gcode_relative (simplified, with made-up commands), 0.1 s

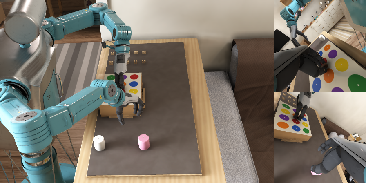R 487 -166 129, 0 -1 -100, 71 70 0, 55, tips 15 12 124, 24 82 125, 6 82 125. L 436 75 95, 1 -7 -100, -1 100 -7, 9, tips 16 -32 124, 24 -56 126, 6 -57 125. Base. Camera 600 -1106 997, -6 78 -62, 100 3 -6

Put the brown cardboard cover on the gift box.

T2 G91 G1 X-0.3 Y2.2 Z10.6 A0.0 B0.0 C0.0 S17.1
T2 M100 (thumb) 0.0 3.3 0.0
T2 M100 (index) -0.1 -4.8 -0.1
T2 M100 (middle) 0.0 -4.3 -0.1
